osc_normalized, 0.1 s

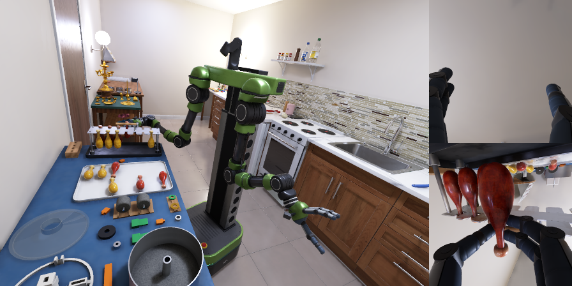R 422 -534 135, 73 69 1, -69 73 -1, 10, tips 0 -15 144, 12 15 146, -12 9 146. L 192 730 168, 22 97 8, 2 8 -100, 126, tips 0 75 145, 12 -74 147, -12 -74 147. Base. Camera 864 795 652, -65 -66 -39, -75 65 15

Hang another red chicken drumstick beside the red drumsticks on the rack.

[0.003, 0.005, -0.005, 0.000, 0.000, 0.000, 1.00, 0.000, 0.000, 0.000, 0.000, 0.000, 0.000, 0.000, 0.000, 0.000, 0.000, 0.000, 0.000, 0.000, 0.000, 0.000, -1.00, 0.000, 0.000, 0.000, 0.000, 0.000, 0.000, 0.000, 0.000, 0.000, 0.000, 0.000, 0.000]
